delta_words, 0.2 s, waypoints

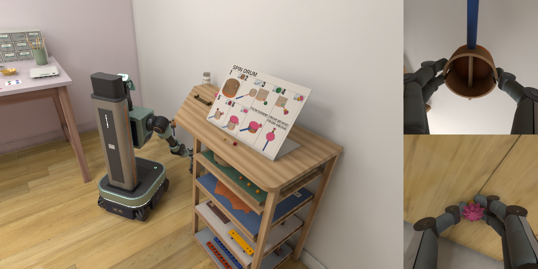R -24 1528 1818, 0 100 0, -95 0 31, 7, tips 0 -12 145, 12 12 146, -12 12 146. L -254 1156 2095, 98 -10 17, -18 -8 98, 65, tips 0 42 146, 12 -40 147, -12 -41 147. Base. Camera 1544, 2 52 86, 100 -3 0

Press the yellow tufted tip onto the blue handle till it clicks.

R up 2 tipaway 1 close 7t500507497i500495499m500495499 L left 1 tipaway 0 close 16t500480497i500514499m500515498 B500500500
